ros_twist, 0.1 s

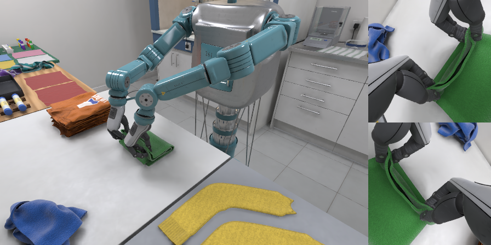R 592 -68 865, -36 -8 -93, 90 22 -37, 1, tips 15 36 126, 21 53 126, 4 52 127. L 594 69 867, -35 8 -93, -90 23 36, 3, tips 15 -32 126, 20 -49 125, 5 -51 125. Base. Camera 895 589 1364, -58 -61 -54, -72 69 0

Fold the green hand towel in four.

right_twist: {linear: {x: 0.004, y: -0.002, z: -0.033}, angular: {x: -0.06, y: 0.15, z: 0.00}}
right_gripper: {position: 0.000}
right_thumb: {thumb_x: 0.000, thumb_y: 0.000, thumb_z: 0.000}
right_index: {index_x: 0.000, index_y: 0.000, index_z: 0.000}
right_middle: {middle_x: 0.000, middle_y: 0.000, middle_z: 0.000}
left_twist: {linear: {x: 0.010, y: 0.001, z: -0.029}, angular: {x: 0.05, y: 0.17, z: 0.00}}
left_gripper: {position: 0.000}
left_thumb: {thumb_x: 0.000, thumb_y: 0.000, thumb_z: 0.000}
left_index: {index_x: 0.000, index_y: 0.000, index_z: 0.000}
left_middle: {middle_x: 0.000, middle_y: 0.000, middle_z: 0.000}
cmd_vel: {linear: {x: 0.000, y: 0.000}, angular: {z: 0.00}}
